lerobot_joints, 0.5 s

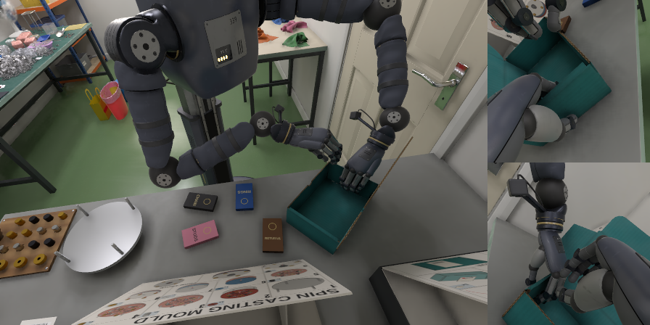R joints 9 16 -56 119 -25 -50 41, 441 64 130, 50 26 -82, 72 40 57, 13, tips 15 33 125, 21 61 125, 4 61 126, -12 62 122, -27 64 110. L joints 85 30 -130 78 -23 33 82, 505 112 22, 0 -6 -100, 10 99 -6, 8, tips 16 -48 122, 21 -72 125, 4 -70 124, -12 -69 120, -27 -73 109. Torso joints 760. Base. Camera 643 -435 634, -54 45 -71, 70 71 -9
{"right_j1.pos": 8.6, "right_j2.pos": 16.3, "right_j3.pos": -55.8, "right_j4.pos": 119.4, "right_j5.pos": -25.2, "right_j6.pos": -50.4, "right_j7.pos": 41.2, "right_grip.pos": 14, "right_thumb_x.pos": 15.1, "right_thumb_y.pos": 32.9, "right_thumb_z.pos": 124.7, "right_index_x.pos": 20.9, "right_index_y.pos": 61.0, "right_index_z.pos": 125.4, "right_middle_x.pos": 4.1, "right_middle_y.pos": 61.0, "right_middle_z.pos": 125.6, "right_ring_x.pos": -12.3, "right_ring_y.pos": 62.0, "right_ring_z.pos": 121.9, "right_little_x.pos": -27.2, "right_little_y.pos": 63.6, "right_little_z.pos": 109.5, "left_j1.pos": 84.8, "left_j2.pos": 30.5, "left_j3.pos": -130.5, "left_j4.pos": 77.8, "left_j5.pos": -23.0, "left_j6.pos": 33.3, "left_j7.pos": 81.8, "left_grip.pos": 8, "left_thumb_x.pos": 15.9, "left_thumb_y.pos": -48.1, "left_thumb_z.pos": 122.0, "left_index_x.pos": 20.6, "left_index_y.pos": -71.6, "left_index_z.pos": 124.6, "left_middle_x.pos": 3.9, "left_middle_y.pos": -70.3, "left_middle_z.pos": 123.9, "left_ring_x.pos": -12.0, "left_ring_y.pos": -68.8, "left_ring_z.pos": 120.4, "left_little_x.pos": -26.8, "left_little_y.pos": -72.6, "left_little_z.pos": 109.4, "t1.pos": 759.9, "forward.pos": 0.0, "left.pos": 0.0, "turn_left.pos": 0.0}

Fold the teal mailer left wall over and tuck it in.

{"right_j1.pos": -0.9, "right_j2.pos": -1.3, "right_j3.pos": -54.2, "right_j4.pos": 104.4, "right_j5.pos": -60.5, "right_j6.pos": -47.1, "right_j7.pos": 57.8, "right_grip.pos": 14, "right_thumb_x.pos": 15.0, "right_thumb_y.pos": 32.9, "right_thumb_z.pos": 124.7, "right_index_x.pos": 20.9, "right_index_y.pos": 61.2, "right_index_z.pos": 125.5, "right_middle_x.pos": 4.1, "right_middle_y.pos": 60.9, "right_middle_z.pos": 125.7, "right_ring_x.pos": -12.4, "right_ring_y.pos": 62.0, "right_ring_z.pos": 121.9, "right_little_x.pos": -27.3, "right_little_y.pos": 63.5, "right_little_z.pos": 109.5, "left_j1.pos": 84.3, "left_j2.pos": 30.3, "left_j3.pos": -130.3, "left_j4.pos": 77.3, "left_j5.pos": -23.0, "left_j6.pos": 33.3, "left_j7.pos": 81.6, "left_grip.pos": 0, "left_thumb_x.pos": 17.9, "left_thumb_y.pos": -66.1, "left_thumb_z.pos": 113.0, "left_index_x.pos": 20.2, "left_index_y.pos": -54.5, "left_index_z.pos": 119.8, "left_middle_x.pos": 4.2, "left_middle_y.pos": -63.0, "left_middle_z.pos": 121.3, "left_ring_x.pos": -11.7, "left_ring_y.pos": -67.7, "left_ring_z.pos": 120.4, "left_little_x.pos": -27.6, "left_little_y.pos": -70.0, "left_little_z.pos": 109.4, "t1.pos": 759.8, "forward.pos": 0.0, "left.pos": 0.0, "turn_left.pos": 0.0}
